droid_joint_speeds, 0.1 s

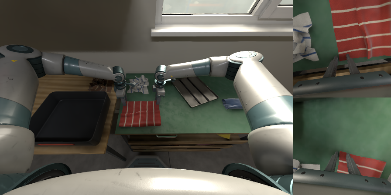R joints 87 24 -108 101 -96 71 -18, 570 -82 13, -2 0 -100, -100 -10 2, 35. L joints 92 32 -117 106 85 -66 -15, 560 165 13, -2 2 -100, -100 -1 2, 35. Torso joints 704. Base. Head 0 52. Camera 131 0 622, 61 0 -79, 0 -100 0

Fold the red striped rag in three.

[-0.01, -0.01, 0.00, -0.03, 0.01, 0.00, -0.02, 0.76, -0.03, -0.01, -0.01, -0.01, -0.02, 0.01, 0.01, 0.76, -0.001, 0.000, 0.000, 0.00, 0.00, 0.00]
